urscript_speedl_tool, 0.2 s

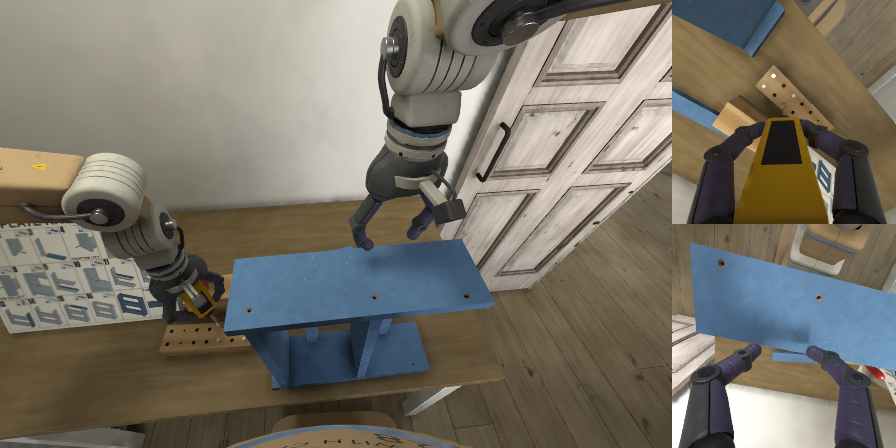R 79 302 243, 0 100 0, -96 0 -28, 52, tips 0 -35 146, 0 34 147. L -269 527 242, 1 100 -1, -64 0 -77, 35, tips 0 25 145, 0 -26 146. Base. Camera 706, 0 75 66, 100 0 0

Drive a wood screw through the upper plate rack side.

speedl(in_tool([0.000, 0.000, 0.000, 0.00, 0.00, 0.00]), a=5) # right
rq_move(149) # right
set_thumb([0.000, 0.000, 0.000]) # right
set_index([0.000, 0.000, 0.000]) # right
speedl(in_tool([0.001, 0.003, 0.018, 0.00, 0.00, 0.00]), a=5) # left
rq_move(215) # left
set_thumb([0.000, 0.000, 0.000]) # left
set_index([0.000, 0.000, 0.000]) # left
set_base([0.000, 0.000, 0.00])
